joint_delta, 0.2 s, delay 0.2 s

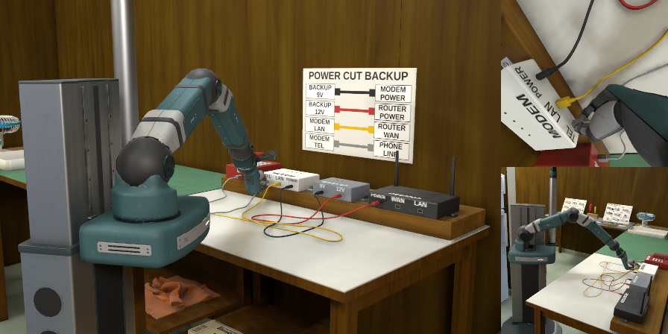R joints -86 58 71 5 -172, 135 792 68, 15 98 -14, -12 -12 -99, 0, tips 14 38 123, 17 57 126, 6 45 63. Torso joints 575. Base. Camera 543 -1065 453, -23 96 -17, 97 24 -1

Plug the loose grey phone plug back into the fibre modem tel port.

R499500500499501503t500495500i500505501m500500500 B500500500
